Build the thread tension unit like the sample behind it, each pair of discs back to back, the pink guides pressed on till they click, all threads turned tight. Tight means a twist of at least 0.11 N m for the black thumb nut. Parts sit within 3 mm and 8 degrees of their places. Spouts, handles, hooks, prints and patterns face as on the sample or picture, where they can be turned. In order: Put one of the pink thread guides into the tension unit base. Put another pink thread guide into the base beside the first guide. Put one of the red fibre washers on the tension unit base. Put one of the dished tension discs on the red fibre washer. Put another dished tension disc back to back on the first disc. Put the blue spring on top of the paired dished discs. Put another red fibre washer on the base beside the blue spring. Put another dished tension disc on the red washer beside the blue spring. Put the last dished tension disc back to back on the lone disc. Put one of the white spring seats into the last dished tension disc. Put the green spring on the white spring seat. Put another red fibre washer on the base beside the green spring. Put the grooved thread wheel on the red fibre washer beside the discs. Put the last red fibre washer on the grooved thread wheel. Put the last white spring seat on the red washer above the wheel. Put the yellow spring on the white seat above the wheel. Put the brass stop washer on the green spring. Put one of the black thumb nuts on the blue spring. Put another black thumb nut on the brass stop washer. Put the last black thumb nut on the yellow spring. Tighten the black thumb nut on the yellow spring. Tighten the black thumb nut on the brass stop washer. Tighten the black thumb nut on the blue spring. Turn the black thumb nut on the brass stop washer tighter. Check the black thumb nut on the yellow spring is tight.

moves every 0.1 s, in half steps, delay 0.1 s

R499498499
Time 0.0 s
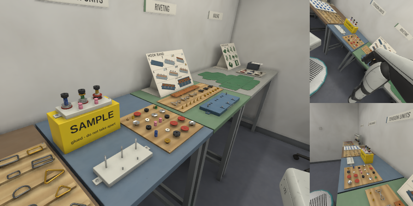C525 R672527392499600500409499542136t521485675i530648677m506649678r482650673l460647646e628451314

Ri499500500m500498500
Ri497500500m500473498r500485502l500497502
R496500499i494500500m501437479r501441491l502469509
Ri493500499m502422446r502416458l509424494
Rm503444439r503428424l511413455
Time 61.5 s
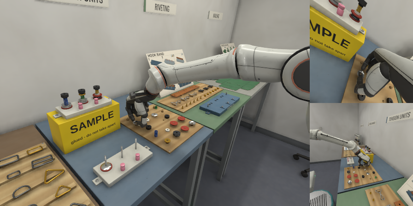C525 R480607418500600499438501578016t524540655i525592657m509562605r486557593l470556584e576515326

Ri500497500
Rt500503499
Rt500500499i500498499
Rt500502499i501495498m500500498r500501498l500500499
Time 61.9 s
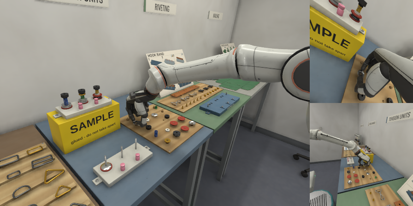C525 R480607418500600499438501578012t524542655i525589657m509561605r486557593l470556584e576515326

Rt500502499m500500496r500500496l500500496
R501494499t500504499i501494498m500500495r500500496l501500496
R503486497i500496499m500500495r500500496l501501496
R501472499i501495499m500500495r500500496l501501497
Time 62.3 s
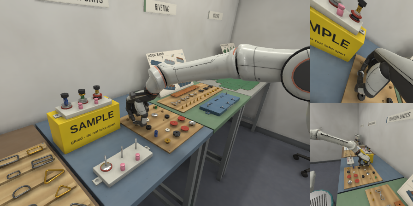C525 R480606418500600499438501578011t524542655i525587656m509561600r486557590l470556581e576515325

R501458499t501505498m500500496r500500496l501501497
R514452491t501503499i501497499m500500496r500501496l500501497
R531448477500498500500t500502499m500501497l500501497
R534454453500494500500i500498498m500501499r499502498l500500499
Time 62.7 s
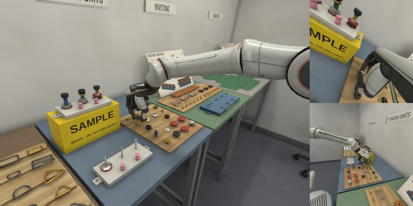C525 R482598417500600499438501578011t525542655i525587657m509562595r486557585l470558577e580512322

R521474422500492500500t500501499i500499499m500501502r499501501l500499501
R501490404500490500500m500500504r500500503l501499503
R480496396499488499500t500501500m500500504r500500504l501499503
R465496398499488499500m500499504r500500504l501499503
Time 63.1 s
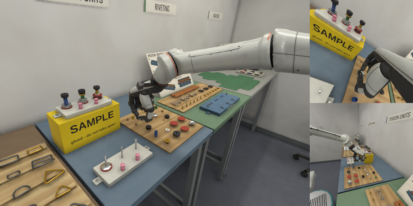C525 R485592400499600500433499574012t524542654i525587657m509562597r486558586l470557578e588507311

R458498400499488499500m500500504l500499503
R456498399499486499500r500499503
R458498400499486499500m500500503l500500502
R457496402497488500500t500500499
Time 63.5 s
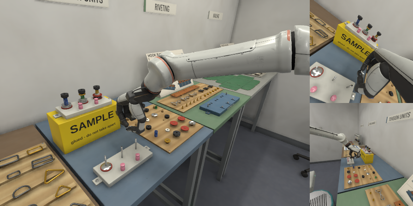C525 R476592378501600500426500567012t524542655i525587657m509562601r486558590l469556581e590506305

R457496402497490500500r500500501l501500501
R461498409497490500500m500500501r500500501
R467498420499492501500
R476498440499494501500
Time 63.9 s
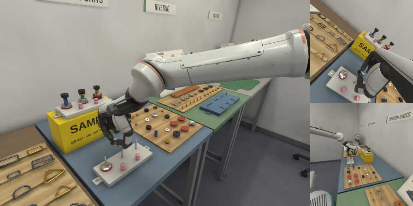C525 R467592357501600500421500561012t524541654i525587657m509561603r486557591l470556583e589506302

R484498458
R492498476t501501500
R498498490m500500499r500500499
hold
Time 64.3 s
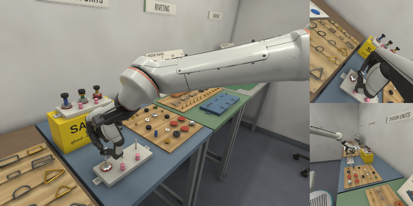C525 R463592349501600500420500560012t525541654i525587657m509561603r486557591l470556583e589506301

R501498501t500501500l500500499
hold
R501500501496500504500
R504502501492500509500
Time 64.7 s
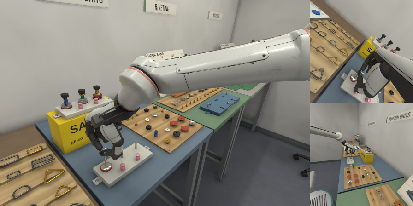C525 R463592349500600500420500560012t525541654i525587657m509561602r486557591l470556582e589506301

R506504503489500515500
R504504501490500518500l501500500
R504506501492500512500m500500501r500500501
R503508500495500506500l500500501
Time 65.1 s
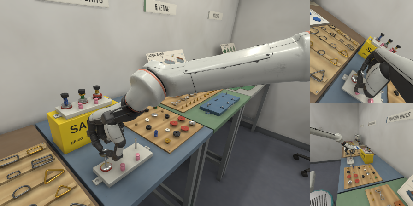C525 R463593349490599492420497560012t525541654i525587657m509561602r486557591l470556582e592505301

R501508501l500500501
R503510500
R503512500
R503512500
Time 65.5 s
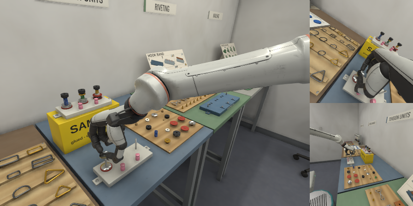C525 R463595349489599491420496560012t525541654i525587657m509561603r486557591l470556583e592505301

R501516501
R500520500
R503522500
R503524500
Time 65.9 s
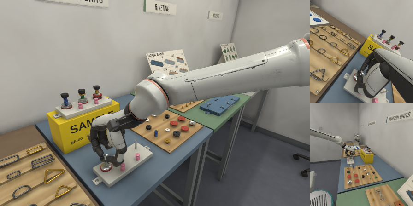C525 R463599349489599491420497560012t525541654i525587657m509561603r486557591l470556583e591505302

R501520501
R500516500
R503508500
R503504500
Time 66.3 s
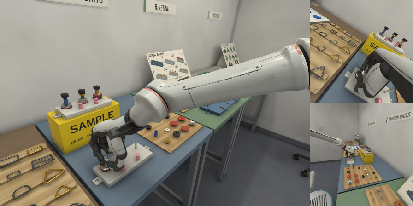C525 R463604349489599491420497560012t525541654i525587657m509561603r486557591l470556583e590506302

hold
hold
hold
Ri500499500
Rt500501500i500499500
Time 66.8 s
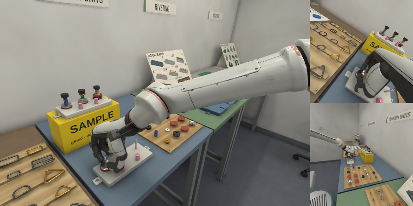C525 R463604349489599491420496560012t525541654i525587657m509561603r486557591l470556583e589506302

Rt500499500i500501500
Rt500498500i500502500
Rt500497500i500503500
Rt500496500i500505500
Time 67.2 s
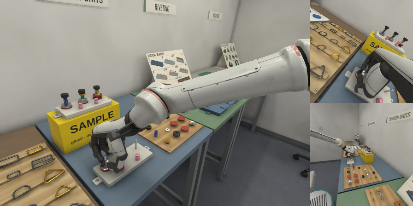C525 R463604349489599491420496560014t525540654i525589657m509561603r486557591l470556583e589506302

Rt500496500i499507500m500500501r500500501l500500501
Rt500498500m500500502r500500502
Rl500500501
Rt499501500l501500501
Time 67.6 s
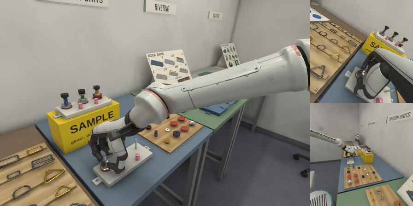C525 R463604349489599491420496560021t524537654i524596657m509561605r486557593l469556584e589506302

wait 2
R503488500m500501501
R503470500
R504454501
R506444505501498499500
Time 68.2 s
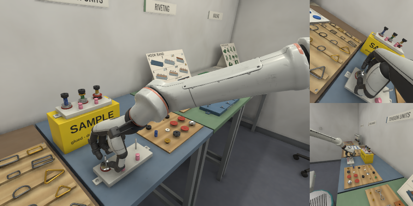C525 R463600349489599491420496560020t524537654i524596657m509562606r486557593l470555584e591505301

R520450523501494499500
R542468549503490497500
R557488568503486497500
R563500576503482497500
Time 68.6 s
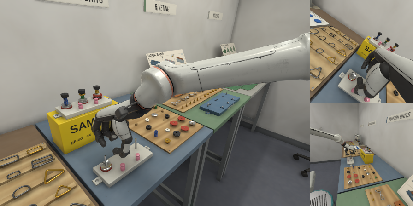C525 R469592356491599492417496555020t524537654i524596657m509562606r486557593l470555584e595505301

R564502579505480497500
R565500580507478495500
R565502577505478494500
R565502577507478493500
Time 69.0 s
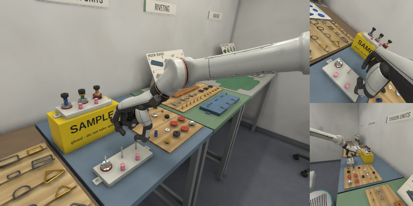C525 R483592374494600494409497542020t524537654i524596657m509562606r486557593l470555584e596505304

R565504577507478493500
R563504576505480494500
R559514569504482496500
R550524558504486496500
